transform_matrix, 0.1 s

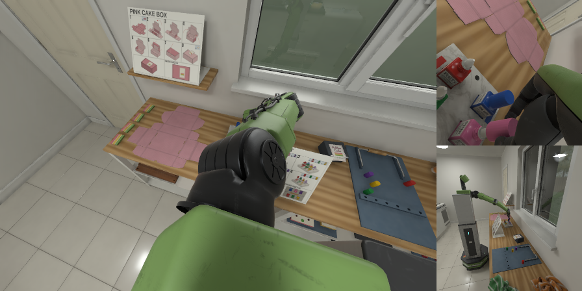R 87 -743 890, -3 -33 -94, 100 5 -5, 10, tips 16 29 124, 15 64 125, 7 45 63, -10 43 56. Base. Head -72 56. Camera 72 -68 1584, 17 -53 -83, -95 -31 0
matrix: -0.067 0.997 -0.032 0.087 0.944 0.053 -0.326 -0.743 -0.324 -0.052 -0.945 0.890; gripper: 0.010; thumb: 0.016 0.029 0.124; index: 0.015 0.064 0.125; middle: 0.007 0.045 0.063; ring: -0.010 0.043 0.056
base: 0.000 0.000 0.000
head: -1.257 0.977

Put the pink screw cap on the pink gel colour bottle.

matrix: -0.016 0.999 -0.046 0.086 0.942 -0.001 -0.336 -0.742 -0.335 -0.048 -0.941 0.879; gripper: 0.000; thumb: 0.018 0.046 0.119; index: 0.018 0.047 0.119
